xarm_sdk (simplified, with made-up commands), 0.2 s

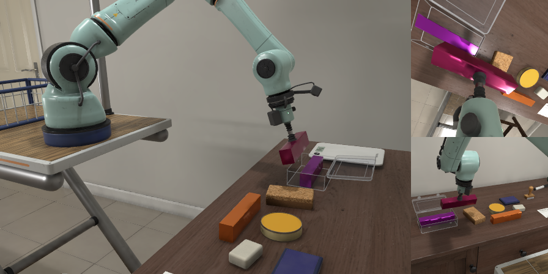R 772 184 134, 29 3 -96, 65 -74 18, 0. Camera 996 -682 395, -47 84 -27, 88 48 -3
arm.set_servo_cartesian([771.9, 184.3, 133.6, 169.3, -13.5, 44.0])
arm.set_gripper_position(0)

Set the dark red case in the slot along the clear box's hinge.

arm.set_servo_cartesian([798.9, 222.5, 133.1, 176.5, -7.2, 42.7])
